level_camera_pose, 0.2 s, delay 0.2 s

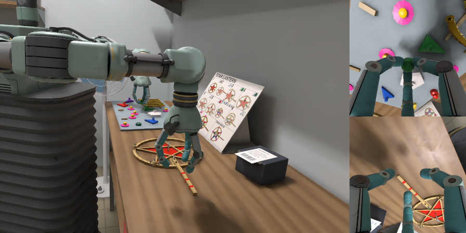R 32 299 617, -1 100 0, -62 0 78, 53, tips 0 -35 147, 30 17 147, -30 17 147. L -160 345 1439, 0 100 0, 23 0 97, 19, tips 0 17 146, 15 -8 145, -15 -9 145. Base. Camera 418, 2 28 96, 100 -6 0
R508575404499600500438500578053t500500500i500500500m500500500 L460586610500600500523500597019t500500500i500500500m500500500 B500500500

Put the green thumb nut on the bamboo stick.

R511578408500600500415500553054 L469586581500600500515500599004t500489495i487508492m514508492
